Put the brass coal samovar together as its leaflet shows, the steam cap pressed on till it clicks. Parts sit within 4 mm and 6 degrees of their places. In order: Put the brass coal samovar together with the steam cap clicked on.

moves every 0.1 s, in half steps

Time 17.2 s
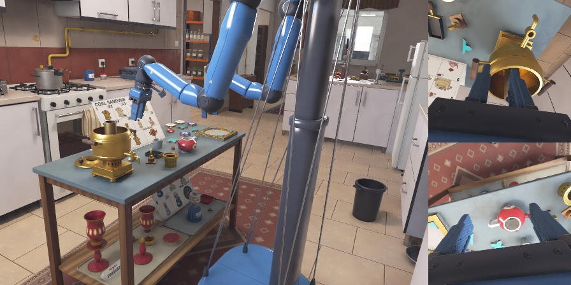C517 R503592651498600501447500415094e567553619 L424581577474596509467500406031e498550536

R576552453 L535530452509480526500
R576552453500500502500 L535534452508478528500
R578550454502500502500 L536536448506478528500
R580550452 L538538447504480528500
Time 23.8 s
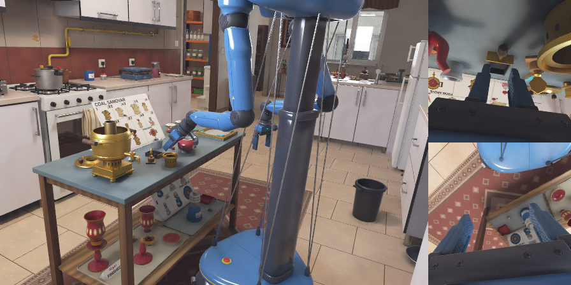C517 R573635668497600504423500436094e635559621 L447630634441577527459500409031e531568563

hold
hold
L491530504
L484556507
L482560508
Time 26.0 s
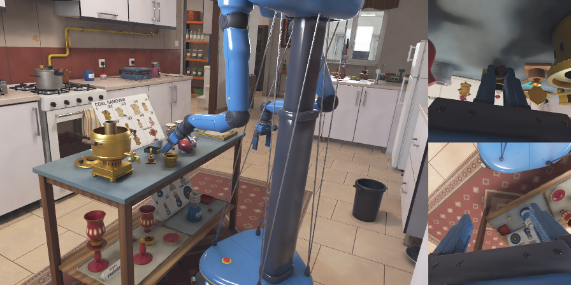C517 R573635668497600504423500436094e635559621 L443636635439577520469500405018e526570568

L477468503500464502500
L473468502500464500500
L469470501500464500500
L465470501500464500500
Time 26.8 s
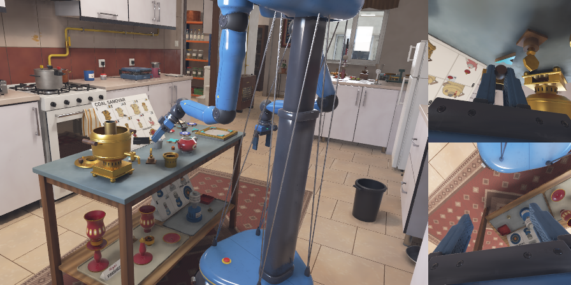C517 R573635668497600504423500436094e635559621 L430620633439577483527500404018e513571584

L473484484500464500500
L478488479500464500500
L481490473498464502500
L482488471498464500500
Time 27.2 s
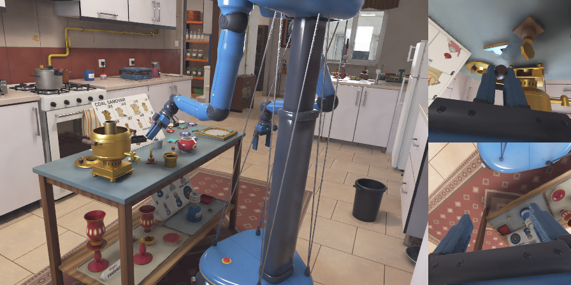C517 R573635668497600504423500436094e635559621 L425616628446577466553500415018e507570590

L481488473500466500500
L483490476500466500500
L485492476500464500500
L486494479500464500500
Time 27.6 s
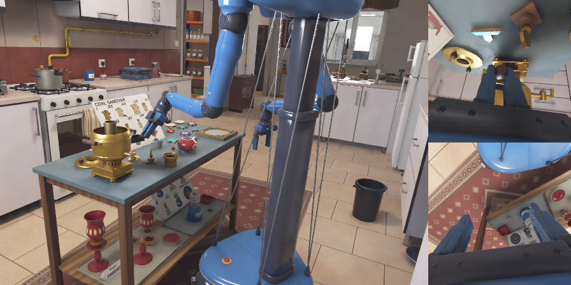C517 R573635668497600504423500436094e635559621 L422613623455577455571500430018e501568595

L488500481500466500500
L491506486498470502500
L492508490498476502500
L495506497
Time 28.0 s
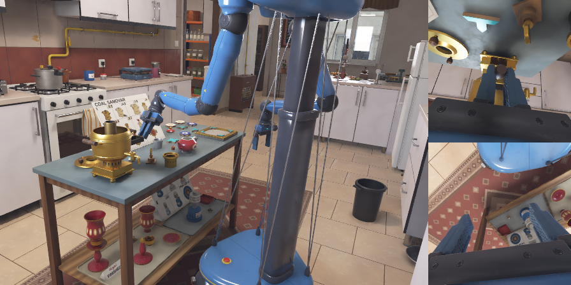C517 R573635668497600504423500436094e635559621 L420613618469577444587500451018e494566600

L498506502498498500500
hold
hold
L495530497502500498500
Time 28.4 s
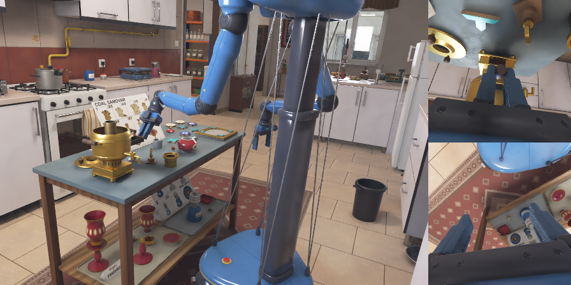C517 R573635668497600504423500436094e635559621 L420613618469576443588500452018e494566600

L492558490505500497500
L488574487507500497500
L487578485509500498500
L487566485
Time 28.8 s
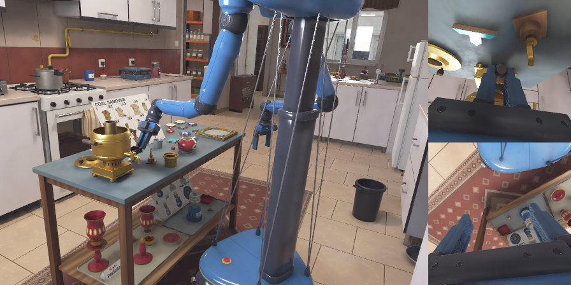C517 R573635668497600504423500436094e635559621 L418627614471580447588500453018e493566599

L489546485
L492526492
hold
hold
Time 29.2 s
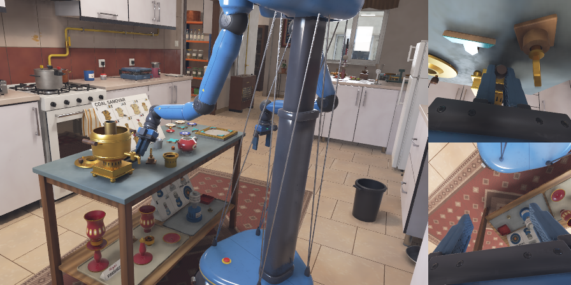C517 R573635668497600504423500436094e635559621 L417633612471580448588501452018e492565598

hold
hold
L496508499500500498500
L495510495
L493510494
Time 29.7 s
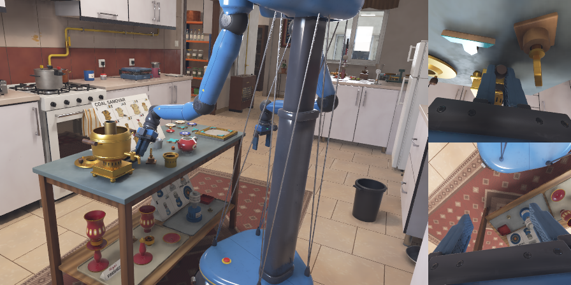C517 R573635668497600504423500436094e635559621 L416634611472581448588500452018e492565598

L493510494
L493510494500500498500
L493508494
L491506494
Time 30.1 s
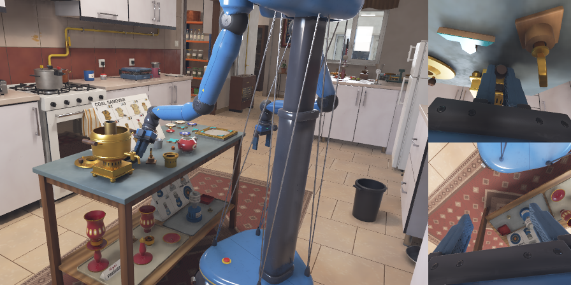C517 R573635668497600504423500436094e635559621 L416634609472581448588500452018e491565597

L492506492
L492506492
L492506492502500500500
L492506492
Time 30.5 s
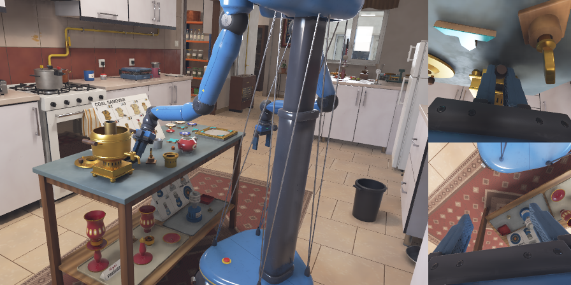C517 R573635668497600504423500436094e635559621 L414634607472581449588500452018e491566596

L493506494
L494506499500500498500
L496506501
hold
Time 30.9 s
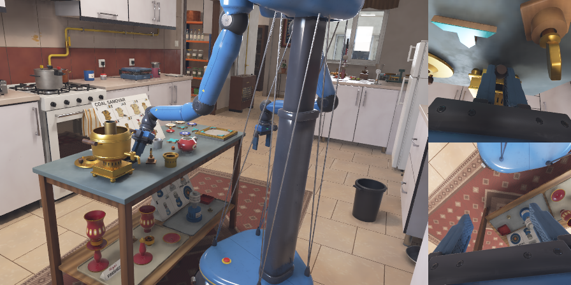C517 R573635668497600504423500436094e635559621 L414634606473581449588500452018e491566596

hold
hold
hold
L495508503
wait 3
L487508483500500502500
